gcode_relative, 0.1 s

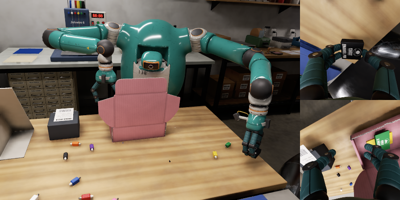R 381 -181 134, 0 -1 -100, 1 100 -1, 71, tips 0 -45 145, 12 43 147, -12 43 147. L 573 421 75, 13 9 -99, -75 66 -4, 45, tips 0 36 145, 12 -27 146, -12 -27 146. Base. Camera 1254 65 564, -90 -5 -43, -8 100 5

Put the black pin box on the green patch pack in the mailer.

T1 G91 G1 X0.0 Y0.0 Z0.0 A0.0 B0.0 C0.0 S71.2
T2 G91 G1 X-0.1 Y0.0 Z0.5 A0.0 B0.0 C0.0 S30.4
M100 (base) -1.9 -3.1 0.3
